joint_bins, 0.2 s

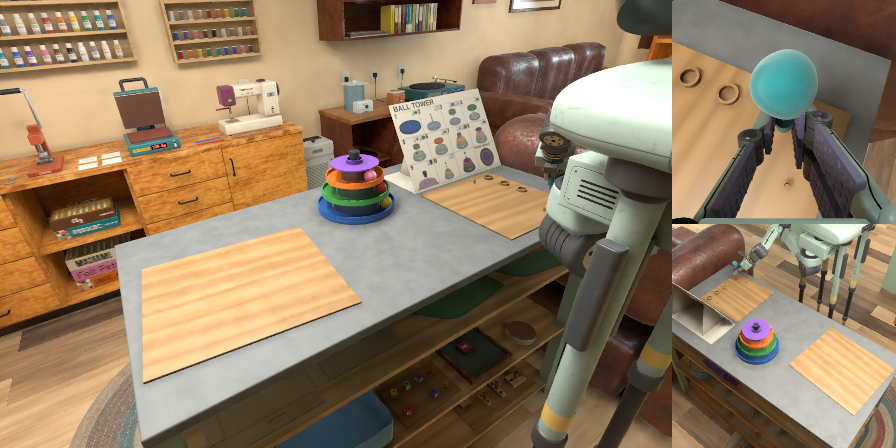R joints 111 102 -71 138 69 -92 -93, 544 -335 92, 35 -59 -73, -86 -51 0, 14. Torso joints 592. Base. Camera -119 620 521, 81 -33 -48, -41 -91 -6

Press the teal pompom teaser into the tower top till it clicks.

112 135 141 127 142 123 129 0 128 128 128 128
